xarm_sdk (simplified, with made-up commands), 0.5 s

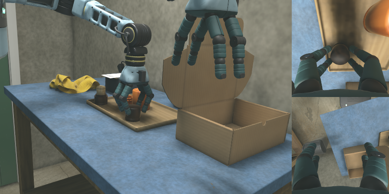R 439 -210 233, 0 0 -100, 0 100 0, 112, tips 19 -66 131, 19 66 131, -19 66 131, -19 -66 131. L 457 143 43, 0 0 -100, 98 18 0, 41, tips 19 28 132, 19 -29 131, -19 -28 131, -19 28 131. Base. Camera 145 -595 294, 42 87 -26, 91 -42 5
right.set_servo_cartesian([439.3, -210.2, 232.9, 180.0, -0.1, -180.0])
right.set_gripper_position(850)
right.move_thumb(18.6, -65.8, 131.2)
right.move_index(18.6, 65.7, 131.2)
right.move_middle(-18.6, 65.7, 131.2)
right.move_ring(-18.6, -65.7, 131.2)
left.set_servo_cartesian([457.2, 143.1, 42.7, -179.9, 0.0, 100.3])
left.set_gripper_position(311)
left.move_thumb(18.9, 28.5, 131.5)
left.move_index(18.6, -28.6, 131.0)
left.move_middle(-18.6, -28.2, 131.0)
left.move_ring(-18.6, 28.2, 131.0)
base.move(0.0, 0.0, 0.0)

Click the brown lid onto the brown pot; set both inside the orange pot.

right.set_servo_cartesian([439.4, -210.4, 232.8, 180.0, -0.2, -180.0])
left.set_servo_cartesian([456.8, 143.1, 40.1, -180.0, 0.0, 100.3])
left.set_gripper_position(172)
left.move_thumb(18.9, 17.1, 129.2)
left.move_index(18.6, -15.2, 128.2)
left.move_middle(-18.6, -16.1, 127.7)
left.move_ring(-18.6, 15.3, 128.1)
